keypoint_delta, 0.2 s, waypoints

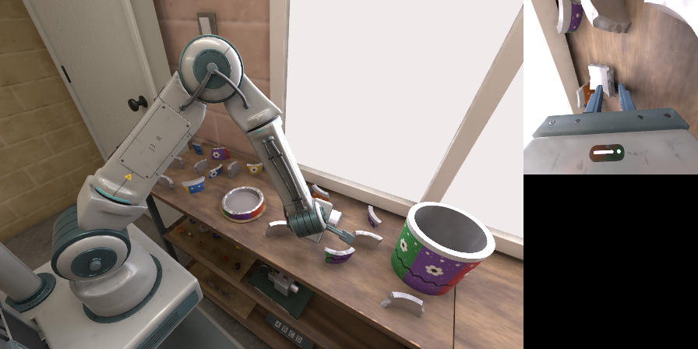R 176 554 492, 38 71 60, -38 71 -59, 28. Camera 579, -1 60 80, 100 2 0

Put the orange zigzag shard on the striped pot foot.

R506500510502497503498503497
